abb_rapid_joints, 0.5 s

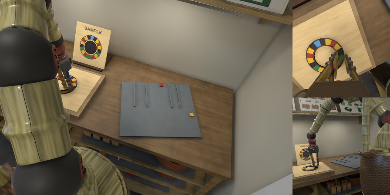R joints -48 39 35 69 -5 41 63, 462 459 951, -2 -10 -99, -19 -98 10, 21. Torso joints 415. Base. Camera -10 -185 1768, 60 24 -76, 49 -86 11
MoveAbsJ [-48.1,39.4,34.8,69.4,-4.6,41.2,62.8], vmax, fine, tool0;
g_MoveTo 21.0;
Set_torso [415.0];
Set_base [0.0,0.0,0.0];

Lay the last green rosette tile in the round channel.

MoveAbsJ [-47.9,39.6,35.0,69.5,-4.7,40.7,62.8], vmax, fine, tool0;
g_MoveTo 16.4;
